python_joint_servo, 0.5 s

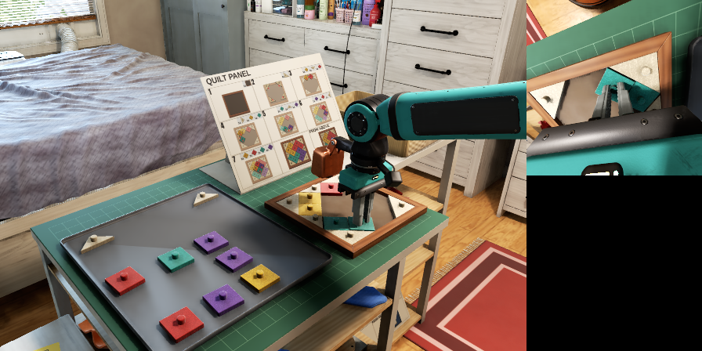R joints -3 -2 109 0 73 4, 623 32 889, 0 0 -100, 2 100 0, 13. Camera 92 699 1411, 71 -54 -45, -61 -79 -1
arm.servo_j([-0.055, -0.034, 1.910, 0.002, 1.266, 0.072])
arm.gripper.move(0.013)

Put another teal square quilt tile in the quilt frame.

arm.servo_j([-0.060, -0.035, 1.911, 0.003, 1.265, 0.076])
arm.gripper.move(0.010)
